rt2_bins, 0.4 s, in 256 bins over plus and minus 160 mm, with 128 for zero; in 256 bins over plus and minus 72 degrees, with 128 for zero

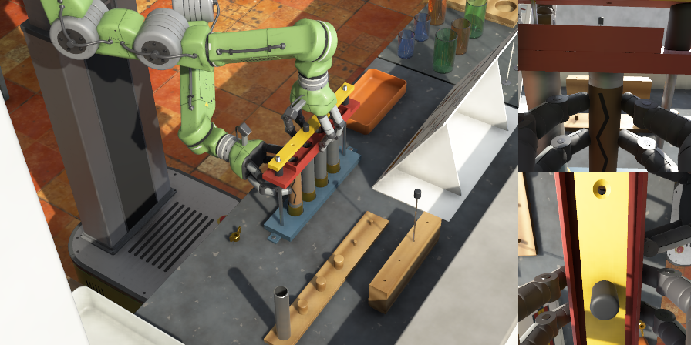R 540 -6 889, -1 0 -100, -100 1 1, 50, tips 18 -33 146, 18 33 146, -18 33 146, -18 -33 146. L 532 -83 823, 100 -1 -3, -1 -100 0, 21, tips 18 19 146, 18 -19 146, -18 -18 146, -18 18 146. Base. Camera 1269 -1147 2147, -43 56 -71, 82 56 -6

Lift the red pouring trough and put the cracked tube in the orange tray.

0 128 128 145 128 128 128 183 128 128 128 128 128 128 128 128 128 128 128 128 128 128 140 128 128 128 242 128 128 128 128 128 128 128 128 128 128 128 128 128 128 128
